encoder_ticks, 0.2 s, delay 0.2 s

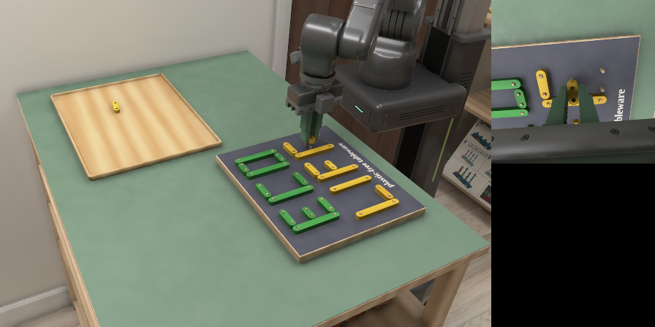R joints -41 37 100 0 44 125, 426 232 56, 0 -1 -100, -99 -10 0, 13. Torso joints 470. Base. Camera 932 1029 654, -33 -74 -59, -92 39 3
1581,2465,3185,2044,2544,3475,13,470,0,0,2048

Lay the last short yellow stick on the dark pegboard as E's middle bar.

1582,2468,3186,2047,2539,3475,0,470,0,0,2048
